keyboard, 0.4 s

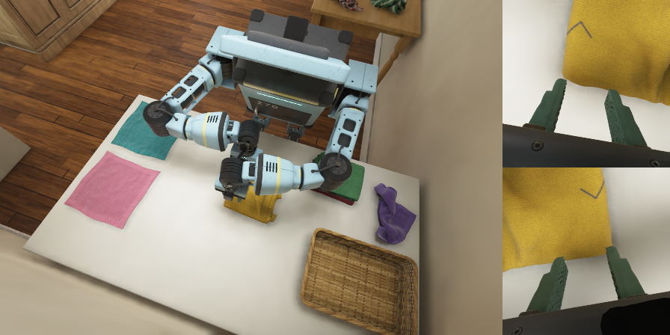R 17 865 447, -4 99 -11, -95 -1 31, 45. L -27 866 327, 0 100 0, 95 0 -31, 45. Base. Camera 969, 4 88 46, 100 -5 0

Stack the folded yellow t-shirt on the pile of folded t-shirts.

R> a6 f9 w3 l1 L> a6 f9 w2 l1
